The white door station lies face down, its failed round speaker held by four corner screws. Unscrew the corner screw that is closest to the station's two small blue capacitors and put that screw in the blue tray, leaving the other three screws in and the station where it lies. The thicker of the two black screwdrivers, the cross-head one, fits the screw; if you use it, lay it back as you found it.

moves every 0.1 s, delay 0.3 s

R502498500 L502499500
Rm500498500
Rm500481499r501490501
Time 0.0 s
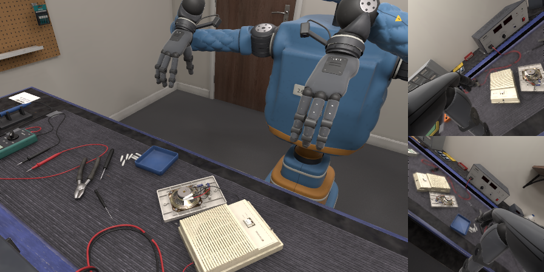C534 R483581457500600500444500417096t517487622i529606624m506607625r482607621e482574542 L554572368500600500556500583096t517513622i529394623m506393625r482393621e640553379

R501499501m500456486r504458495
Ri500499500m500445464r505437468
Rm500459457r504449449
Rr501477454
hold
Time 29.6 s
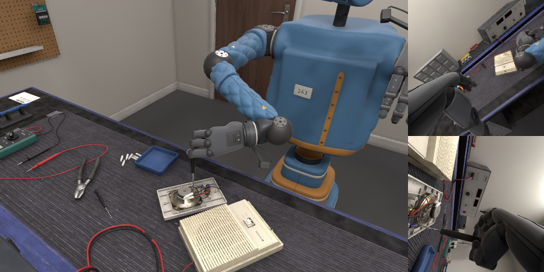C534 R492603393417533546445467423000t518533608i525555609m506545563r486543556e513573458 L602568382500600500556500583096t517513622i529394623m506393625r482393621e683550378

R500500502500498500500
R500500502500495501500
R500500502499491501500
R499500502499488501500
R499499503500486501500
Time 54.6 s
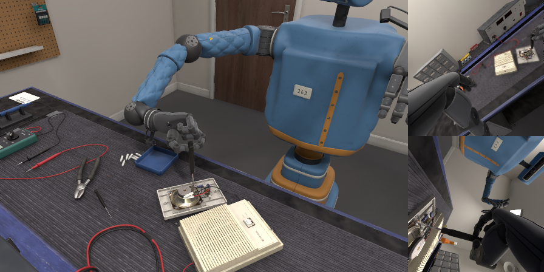C534 R493603390533515407593476529000t517535607i525556610m506545563r486543556e489568486 L602568383501600500556500583096t517513622i529394623m506393625r482393621e683551378

R501493500
R501492501500501500500
R501493501500506499500t503508497i499488490
R502495501500512499500t502504499i499492494
R502496502500516499500
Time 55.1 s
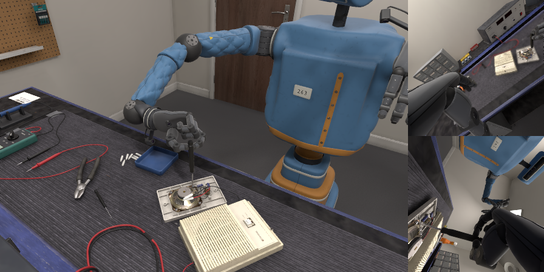C534 R493602390533516407593476529000t517535608i525556610m506545563r486543556e489567486 L602568382501600500556500583096t517513622i529394623m506393625r482393621e683551378

R502497502500518499500t502507497i499491493
R503497502500521499500t502509496i499490492
R503497502500523499500t502510496i499489492
R503497501501525499500t503511495i499487491
R503497501501525498500t503513494i499486490
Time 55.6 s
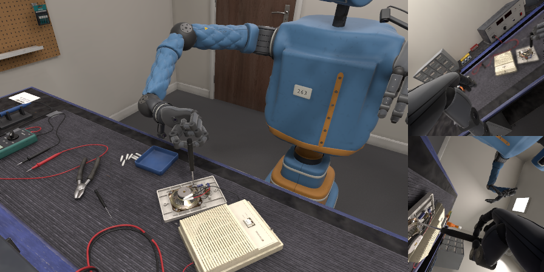C534 R493600390511516402596474507000t517534608i525555609m506545563r486543556e484561498 L602568383501600500556500583096t517513622i529394623m506393625r482393621e683551378

R503498502501520498500
R501499502500514499500
R501499501500511500500t503510496i499489492
R502498500500511500500t502506498i499492495
R503497500500511499500
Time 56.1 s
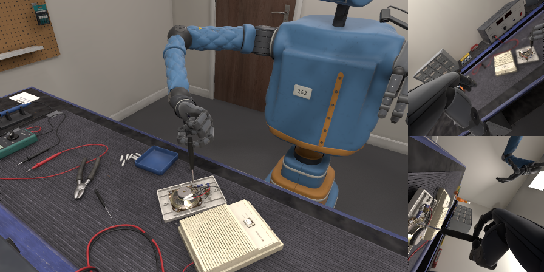C534 R492599390467518407588471463000t517534608i525555609m506545563r486543556e480566514 L602568383501600500556500583096t517513622i529394623m506393625r482393621e683551378

R503498500500513499500
R503498500500515500500
R502499500501516500500
R501499500501518499500e505485477
R501499500500524498500t502507497i499491494
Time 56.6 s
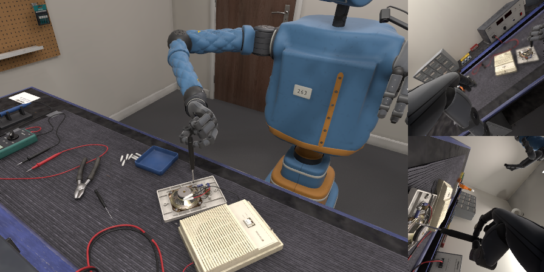C534 R493599390448518417578470445000t517534608i525555609m506545563r486543556e480570515 L602568383501600500556500583096t517513622i529394623m506393625r482393621e683551378

R501499500500529498500t502509496i499490493m500500501
R502501499502531498500t503510495i499489492e516495452
R502500499502532498500t503512495i499488492
R502499499500531498500t503513494i499487491
R501500499500530498500t503514493i499486490e525508454
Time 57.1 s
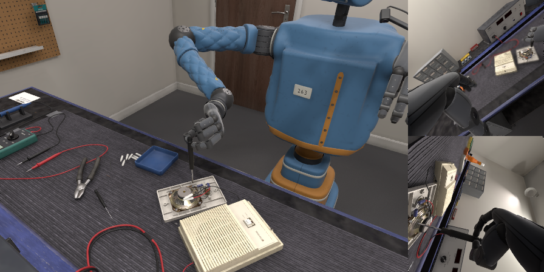C534 R492600391418521446546469417000t517534608i525555609m506545563r486543556e483564501 L602568383501600500556500583096t517513622i529394623m506393625r482393621e683550378

R501500499500529498500
R501499499500528498500e528508461
R501500499500526498500e529504465
R500499499499524498500
R500500499499521498500
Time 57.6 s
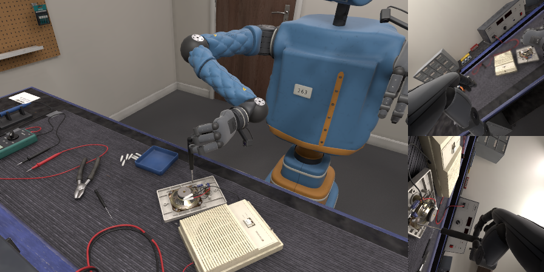C534 R491601392403525498494470405000t517534608i525555609m506545564r486543556e495566477 L602568382501600500556500583096t517513622i529394623m506393625r482393621e683550378

R500501500500519498500t503512495i499488492
R500499500500517499500t503511495i499489492m500500499
R500500501500514499500t503506497i500493495
R500499501500508499500
hold
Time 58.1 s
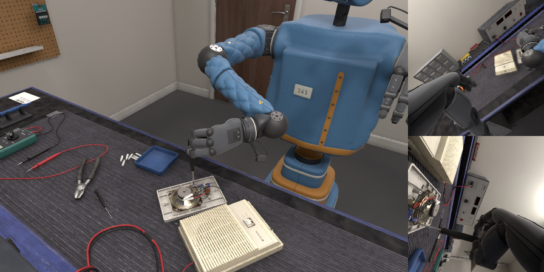C534 R491601392412528538455472416000t517534608i525555609m506545564r486543556e508570462 L602568382501600500556500583096t517513622i529394623m506393625r482393621e683550378

hold
hold
R499498501
hold
R499499501
R499501502
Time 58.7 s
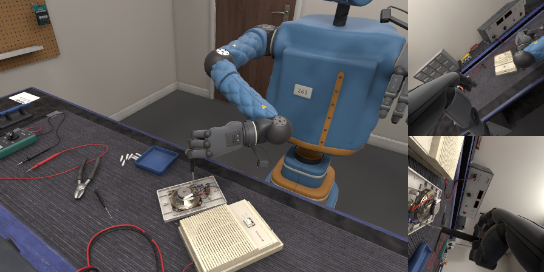C534 R492602392416529547446472421000t518533608i525555609m506545563r486543556e513572458 L602568382500600500556500583096t517513622i529394623m506393625r482393621e683550378

R500502502
R500501502
R501501502
R500501502
R500502502t502507497
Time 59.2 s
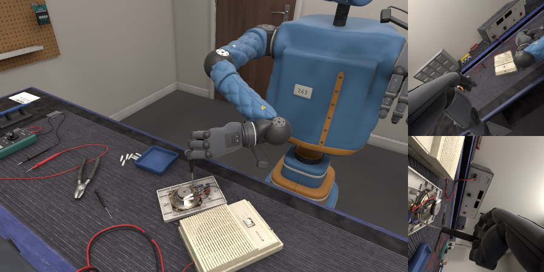C534 R491602392416529546446472420000t518533608i525555609m506545563r486543556e513572458 L602568382500600500556500583096t517513622i529394623m506393625r482393621e683550378

R500502502t502509497i499491495m500500501
R500502502t502510496i499490494
Rt503512495i499489493
Rt503513494i499487491
Rt504514493i499486490
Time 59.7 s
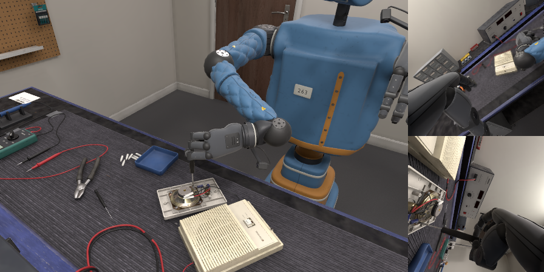C534 R491603392416529546446472421000t517533608i525555609m506545563r486543556e513573458 L602568382500600500556500583096t517513622i529394623m506393625r482393621e683550378

hold
R500501502500498500500
R500501502500495501500
R500501502500492501500e491495507
R500501502500489501500
R500500502500485501500
R500500503499483501500
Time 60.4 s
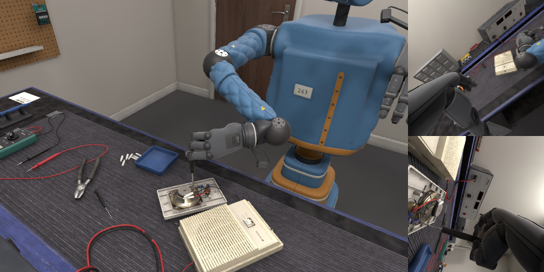C534 R491603392415529544449471419000t517534608i525555609m506545564r486543556e512572459 L602568382500600500556500583096t517513622i529394623m506393625r482393621e683550378

R500501503499482501500
R500501503500482501500
R500500503500482501500e482492520
R500500503500482502500
R500501503499482502500
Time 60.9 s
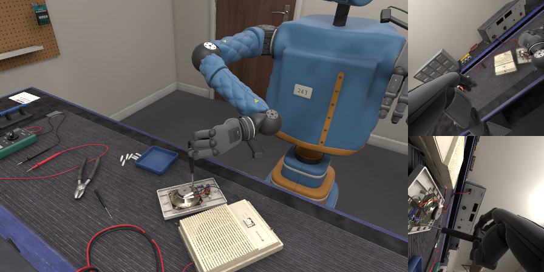C534 R491603392405527518474470408000t517534608i525555609m506545564r486543556e503569467 L602568382500600500556500583096t517513622i529394623m506393625r482393621e683550378

R500500503499482501500
R500500502500482501500
R500501502500481501500e486494524
R500500503500481501500
R500500503500482501500
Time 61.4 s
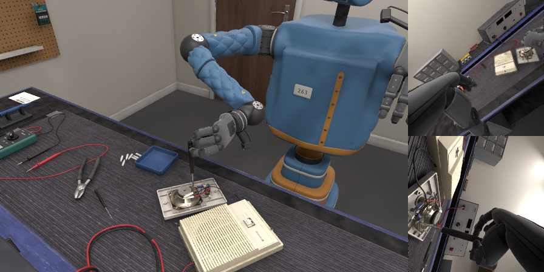C534 R491603392404524486506468405000t517535607i525556609m506545564r486543556e493565479 L602568382500600500556500583096t517513622i529394623m506393625r482393621e683550378

R500500503499482502500
R500501503499481502500
R500500503500481501500e491498525
R500500502500481501500
R500500502500481501500e492508525
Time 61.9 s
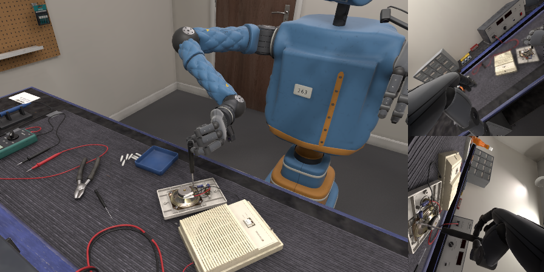C534 R492603391413521455538468413000t517535607i525556610m506545564r486543556e486563493 L602568383500600500556500583096t517513622i529394623m506393625r482393621e683550378

R499501503500482501500e492516527
R499500503499482502500
R500500502499481502500
R500500502500482501500t504513495i499485489
R499500502500484501500
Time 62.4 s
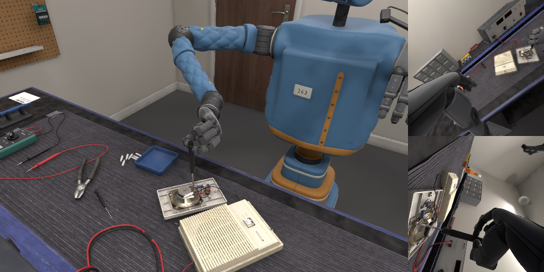C534 R492603391433519428565469431000t517535607i525556610m506545564r486543556e481566507 L602568383500600500556500583096t517513622i529394623m506393625r482393621e683550378

R499500502500486502500
R498500502500487502500
R499500501500487501500
R500500501500486501500
R501500501500484501500
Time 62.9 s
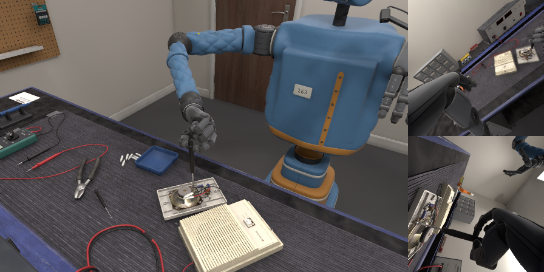C534 R492603391457516411584471454000t517535607i525556610m506545564r486543556e480573516 L602568383501600500556500583096t517513622i529394623m506393625r482393621e683550378

R500500501500482502500
R500500501500481502500
R500500501500482502500
R500500501500482502500
R499500501500482502500
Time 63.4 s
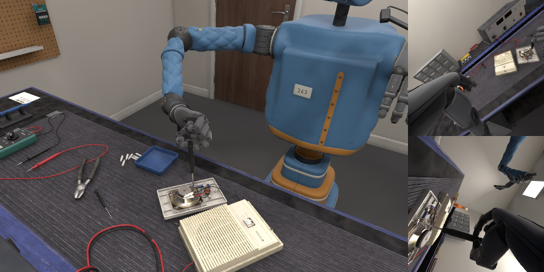C534 R492603391483514402594473480000t517535607i525556610m506545564r486543556e481566510 L602568383501600500556500583096t517513622i529394623m506393625r482393621e683550378

R499500501500482501500
R500500500500482501500
R500501500499482502500
R501501501499487502500
hold
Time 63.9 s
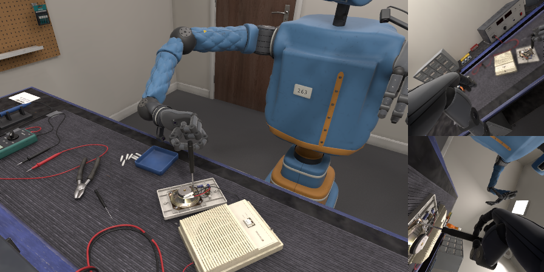C534 R493603391516514402596475513000t517535607i525556610m506545564r486543556e484565497 L602568383501600500556500583096t517513622i529394623m506393625r482393621e683550378

R502501501500499500500
hold
R501500501
R501498500
R500496500
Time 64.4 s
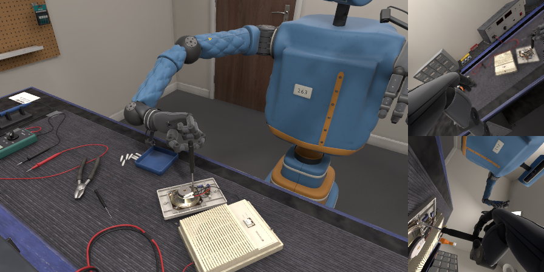C534 R493603391534514407593477530000t517535607i525556610m506545564r486543556e488569487 L602568383500600500556500583096t517513622i529394623m506393625r482393621e683550378

R500493500t504512495i499484487
R501491500
R502492501500504500500t504511496i499485488
R502494501500510499500t503507498i499488491m500500499
R502496502500515499500t502505499i499492494
R503497502500518499500t502505498
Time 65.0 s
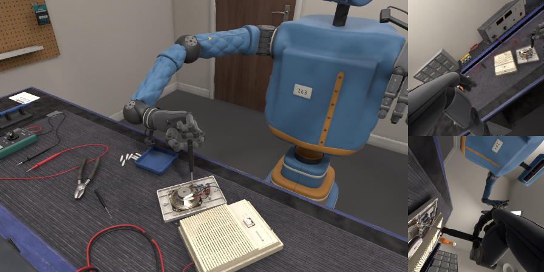C534 R493601390534514407593477530000t517535608i525556610m506545564r486543556e488568487 L602568382501600500556500583096t517513622i529394623m506393625r482393621e683550378

R503496502500520499500t502507497i499491493
R503497501500522498500t503509496i499489492
R503497501500524498500t503511496i499488492
R503497501501526498500t503512495i499487491
R503498501501522499500t503513494i499486490
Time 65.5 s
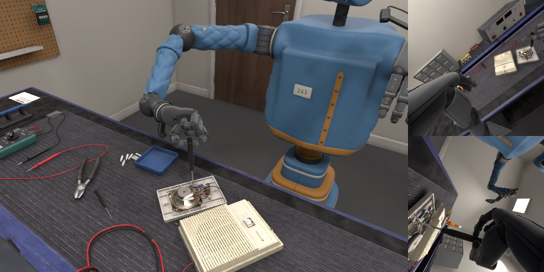C534 R493600390506514401597475502000t517534608i525555609m506545563r486543556e483562502 L602568383501600500556500583096t517513622i529394623m506393625r482393621e683550378

R502499502501515499500t503514494
R502499501500511499500t503512495i499487491
R502498501500510500500t503510496i499489492
R502498501500509500500t503508496i499490493
R502497501499509499500t502506498i499492495
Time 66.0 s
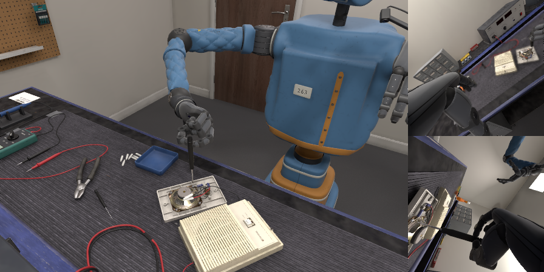C534 R492600390467516407589472464000t517534608i525555609m506545563r486543556e480570516 L602568383501600500556500583096t517513622i529394623m506393625r482393621e683550378

R503498500499512499500
R503498499500514499500
R501499500501516500500
R501499500501517499500t503508496i500491493
R501499500501521498500e505487473
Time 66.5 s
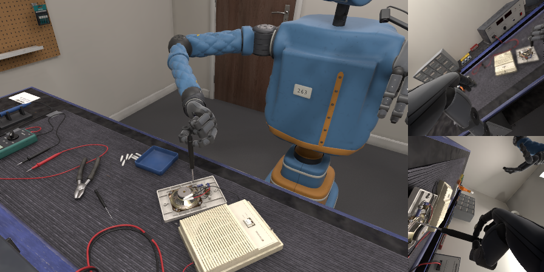C534 R492599391450516415580470448000t517534608i525555609m506545563r486543556e480575517 L602568383501600500556500583096t517513622i529394623m506393625r482393621e683550378

R502499499501527498500t502507497i499492494
R502499499501531498500
R502500499502532498500t502509497i499490494e517501450
R502500499501531498500t503511496i499489493
R502499498500530498500t503512495i499488492e526506449
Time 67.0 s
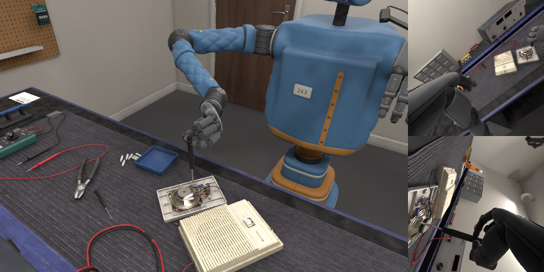C534 R492599391423519439554470422000t517534608i525555609m506545563r486543556e482568504 L602568383501600500556500583096t517513622i529394623m506393625r482393621e683550378

R501500498500529498500t503513494i499487491
R501499499500528498500t503514493i499486490
R501500499500526497500
R501500499500524498500
R501500499500522498500e528506471
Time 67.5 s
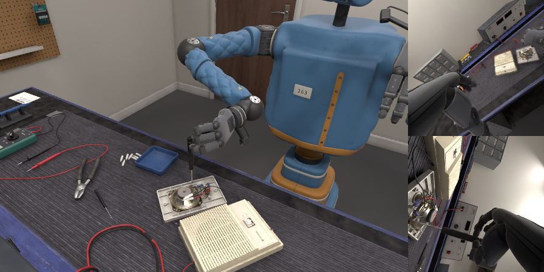C534 R491600391403523491502471404000t517534608i525555609m506545563r486543556e493570479 L602568382501600500556500583096t517513622i529394623m506393625r482393621e683550378

R500500499500520498500t503512494i499487491
R499499500500518499500t504514493i499486490
R499500501500515499500t503511495i499489492
R500499501500509500500t503507498i500492495
R500499501500504500500t502506498i499493495
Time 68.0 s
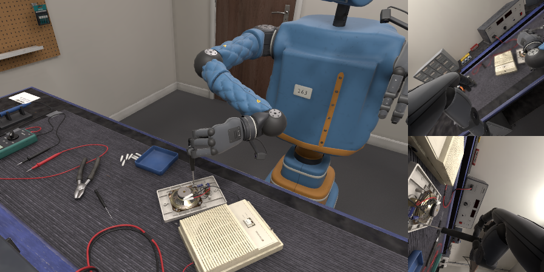C534 R492601392410528533459473413000t517534608i525555609m506545563r486543556e507574463 L602568382501600500556500583096t517513622i529394623m506393625r482393621e683550378

hold
hold
R500497501
R499496500
R499497500
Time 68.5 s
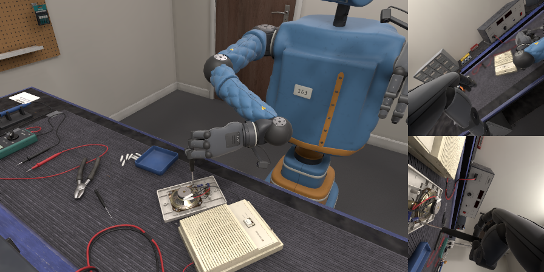C534 R492602392417528548446473420000t517534608i525555609m506545563r486543556e513576458 L602568382500600500556500583096t517513622i529394623m506393625r482393621e683550378

hold
hold
R501500501
R501501501
R501501501
R500501502
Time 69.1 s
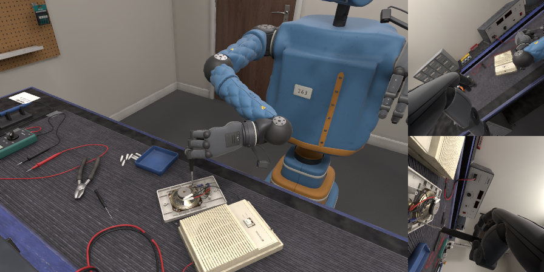C534 R491601392416528547446473420000t517534608i525555609m506545563r486543556e513576458 L602568382500600500556500583096t517513622i529394623m506393625r482393621e683550378

R500501502
R500501502
R500501502
R500502502
R500502502t502508496i499492494
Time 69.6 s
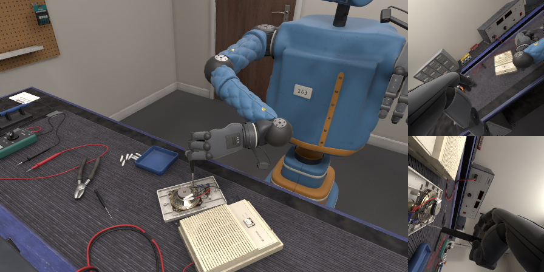C534 R492602392416528547446473420000t517534608i525555609m506545563r486543556e513576458 L602568382500600500556500583096t517513622i529394623m506393625r482393621e683550378

R500502502t502509496i499490494m500500501
R500502502t503511495i499489493
Rt504512495i499488492
Rt504513494i499487491
Rt504514493i499486490
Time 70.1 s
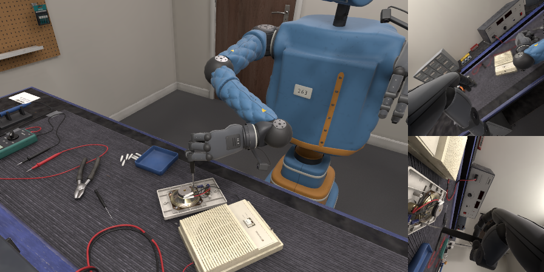C534 R492603392416528547446473420000t516534608i525555609m506545563r486543556e514577458 L602568382500600500556500583096t517513622i529394623m506393625r482393621e683550378

R500501501500499500500
R500501502500497500500
R500501502500495500500
R500501502500492500500
R500501503500489501500
R500501503500485501500
R500501503500483501500e480494517
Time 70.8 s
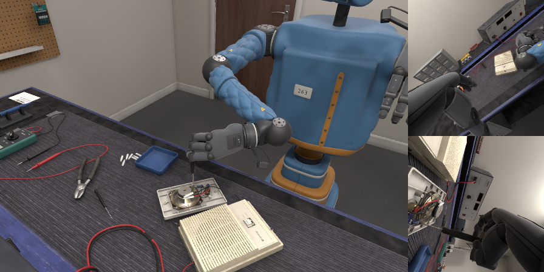C534 R492603392414528542451472418000t516534608i525555609m506545564r486543556e512577459 L602568382500600500556500583096t517513622i529394623m506393625r482393621e683551378

R500501503500482502500
R500501503500482502500
R500501503500482501500
R500501503499482501500
R500501504499482501500e483494523
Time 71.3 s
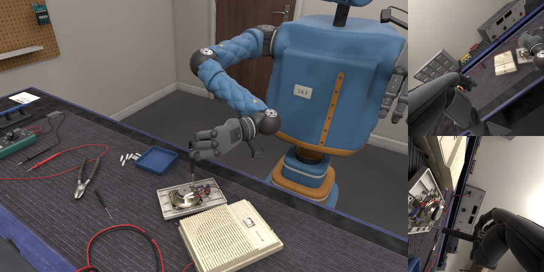C534 R492603391404525515478471407000t516534608i525555609m506545564r486543556e502574468 L602568382500600500556500583096t517513622i529394623m506393625r482393621e683551378

R500501504500482501500e484493523
R500501503500482501500e484495525
R500501503500482501500
R500501503500481502500
R500501503500481502500
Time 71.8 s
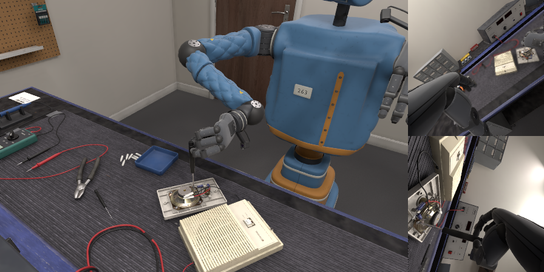C534 R492603391404523483510469405000t516535607i525556610m506545564r486543556e492571480 L602568383500600500556500583096t517513622i529394623m506393625r482393621e683550378

R500501503500482501500t505513494e489497526
R500501503500482501500
R500501503500481501500
R499501503500481501500
R499501503499481501500e494502523
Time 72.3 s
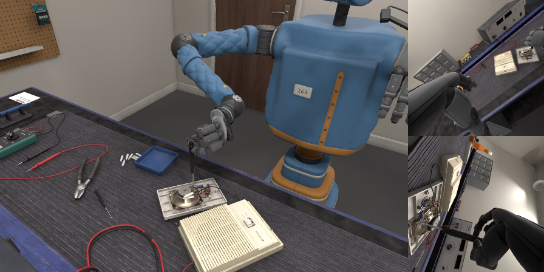C534 R492603391415520452541469414000t516535607i525556610m506545564r486543556e485569495 L602568383500600500556500583096t517513622i529394623m506393625r482393621e683550378

R500501503499481502500
R500500502500481502500
R499500502500482501500
R499501503500484501500
R499501503500485501500e499510510
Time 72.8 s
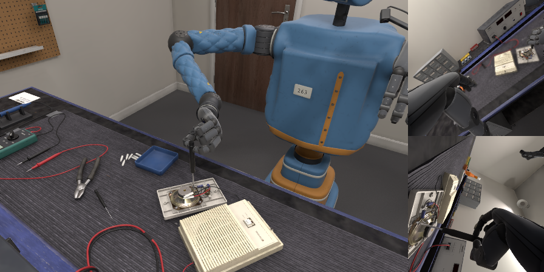C534 R493603391435516425569470434000t516535607i525556610m506545564r486543556e481570508 L602568383501600500556500583096t517513622i529394623m506393625r482393621e683550378

R499500502500486501500
R499501501500487501500e500498500
R499501501500487501500
R500501501500486502500
R500501502500484502500
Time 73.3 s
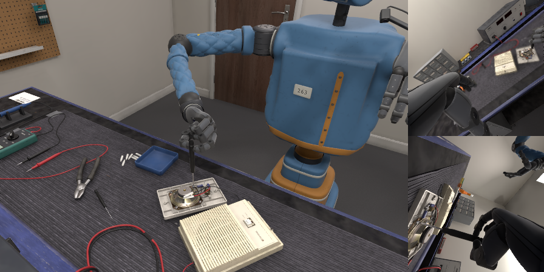C534 R493603391458515410585471456000t516535607i525556610m506545564r486543556e480575516 L602568383501600500556500583096t517513622i529394623m506393625r482393621e683550378

R500501502500482502500
R499501502501481502500t505512495i499485488
R499501501501482502500
R499501501500482502500
R499501501500482502500
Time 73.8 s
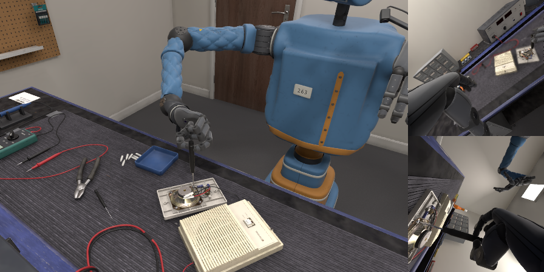C534 R493603391482512402594473479000t517535607i525556610m506545564r486543556e481567511 L602568383501600500556500583096t517513622i529394623m506393625r482393621e683550378

R499501501500482502500
R499502501500482502500
R499502501500481502500
R500502501501485502500
hold
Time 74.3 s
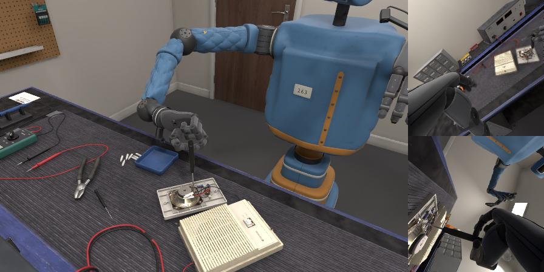C534 R493603391518512402596477515000t517535607i525556610m506545564r486543556e484565498 L602568383501600500556500583096t517513622i529394623m506393625r482393621e683550378

hold
hold
hold
R500499501
R500496500
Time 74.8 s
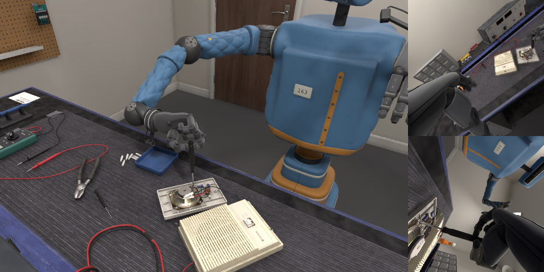C534 R493603391534512407593478531000t517535607i525556610m506545564r486543556e488569487 L602568383501600500556500583096t517513622i529394623m506393625r482393621e683550378

R501493500500500500500
R501492501500501500500
R501493502500506499500t504508498i499488491m500500499
R502495502500512499500t502505499i499492494
R503497502500516499500
R503497502500519499500t502507497i499492494
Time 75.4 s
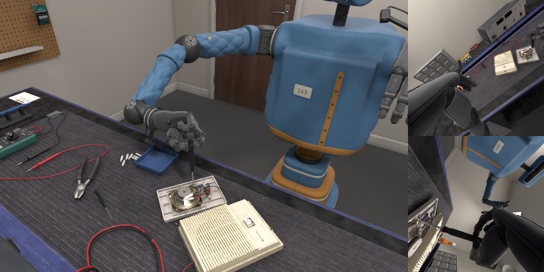C534 R493602391533513407593478530000t517535607i525556610m506545564r486543556e488568488 L602568382501600500556500583096t517513622i529394623m506393625r482393621e683550378

R502497501500521498500t502508497i499491494
R502497501500522498500t503510496i499489493
R503497501501524498500t503511495i499488491
R503497501501525498500t503512495i499487491
R503498501501520499500t503514494i499486490
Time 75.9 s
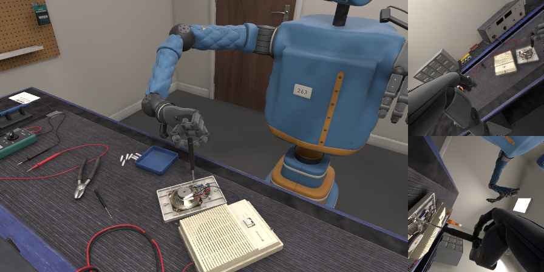C534 R493600390503513401597475500000t517534608i525555609m506545563r486543556e482563503 L602568383501600500556500583096t517513622i529394623m506393625r482393621e683550378

R502499501501514499500
R501498501500511499500t503512495i499487491
R502498501500510499500t503507497i499491494e500516504
R503498501500510499500t503506498i500492495
R503498500500512499500
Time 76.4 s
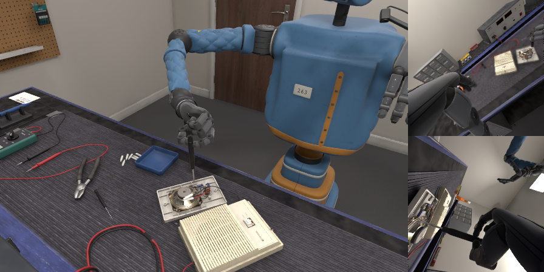C534 R493600390468515407590473465000t517534608i525555609m506545563r486543556e480571516 L602568383501600500556500583096t517513622i529394623m506393625r482393621e683550378

R503497500500514499500
R501498500500515500500t502507497i499492494
R501499500501516500500
R501499499501520498500t502506498
R502499498501526498500t502507497e508489463
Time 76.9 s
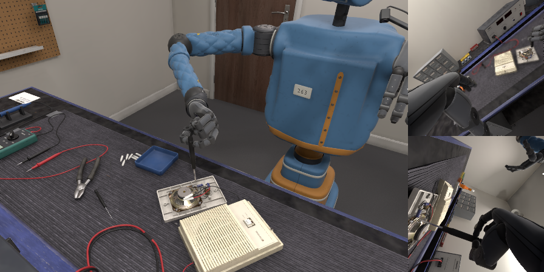C534 R493599391449516415579471447000t518534608i525555609m506545563r486543556e480573516 L602568383501600500556500583096t517513622i529394623m506393625r482393621e683550378

R502500499501530498500t502508497i499491494m500500501
R502499499501532498500t502510496i499490493
R502500499501532497500t503511495i499488492e520503449
R502500498501531497500t503513494i499487491
R501499498501529498500t503514493i499486490
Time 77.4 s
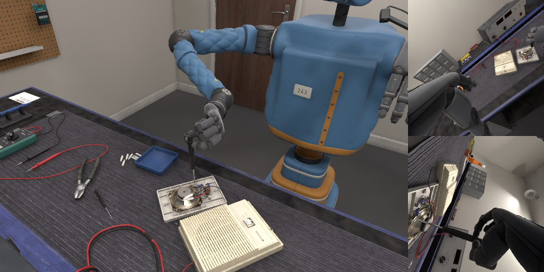C534 R492600391418519446548470417000t518534608i525555609m506545563r486543556e483568501 L602568383501600500556500583096t517513622i529394623m506393625r482393621e683550378

R501499499500528498500
R501499499500527498500e529508462
R500500498500525498500
R500500499500523498500
R500500500500521498500t503512495i499488492
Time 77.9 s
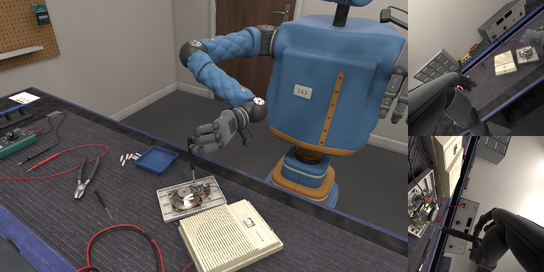C534 R491601391403524493500471404000t517534608i525555609m506545564r486543556e495571476 L602568382501600500556500583096t517513622i529394623m506393625r482393621e683550378

R500499499499518499500t503510496i499489493m500500499
R500500500500516499500t503509496i499490493
R500499501500511499500t503506498i500493495
R500499501
hold
